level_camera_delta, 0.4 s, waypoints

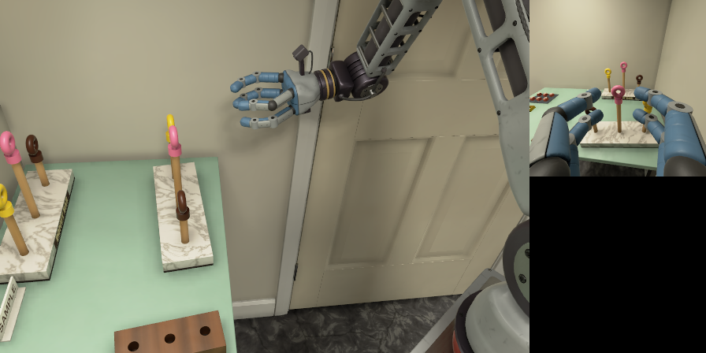R -15 477 756, -95 16 -26, -26 1 97, 46, tips 18 -31 147, 18 31 146, -18 31 147, -18 -31 146. Base. Camera 758, 4 66 75, 100 -6 0

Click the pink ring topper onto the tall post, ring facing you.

done
